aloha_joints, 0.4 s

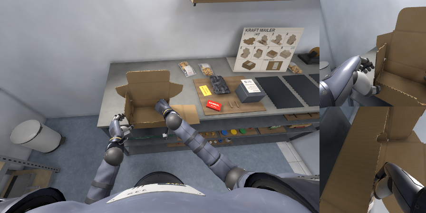R joints 8 13 -40 102 -18 -48 -24, 536 -67 878, 66 -40 -64, 52 86 0, 0, tips 11 32 123, 18 43 123, 6 45 63, -10 43 56, -22 42 51. L joints -26 6 -16 119 -41 -32 92, 438 148 900, 63 -40 -67, -70 -66 -26, 56, tips 14 -11 124, 21 -82 125, 4 -82 125, -13 -81 122, -27 -83 110. Torso joints 801. Base. Head -4 56. Camera 118 -4 1501, 56 -4 -83, -6 -100 0
[-0.457, 0.106, -0.272, 2.081, -0.718, -0.562, 1.607, 0.58, 0.014, -0.011, 0.124, 0.021, -0.082, 0.125, 0.004, -0.082, 0.125, -0.013, -0.081, 0.122, -0.027, -0.083, 0.110, 0.139, 0.227, -0.700, 1.773, -0.321, -0.841, -0.417, 0.00, 0.011, 0.032, 0.123, 0.018, 0.043, 0.123, 0.006, 0.045, 0.063, -0.010, 0.043, 0.056, -0.022, 0.042, 0.051, 0.801, 0.000, 0.000, 0.000, -0.063, 0.978]

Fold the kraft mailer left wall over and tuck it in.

[-0.492, 0.071, -0.240, 2.006, -1.164, -0.335, 1.892, 0.60, 0.015, -0.010, 0.124, 0.021, -0.082, 0.125, 0.004, -0.082, 0.125, -0.013, -0.083, 0.122, -0.027, -0.085, 0.109, 0.144, 0.227, -0.701, 1.742, -0.311, -0.829, -0.415, 0.00, 0.020, 0.067, 0.107, 0.024, 0.016, 0.104, 0.006, 0.045, 0.063, -0.011, 0.042, 0.056, -0.021, 0.041, 0.051, 0.800, 0.000, 0.000, 0.001, -0.061, 0.978]
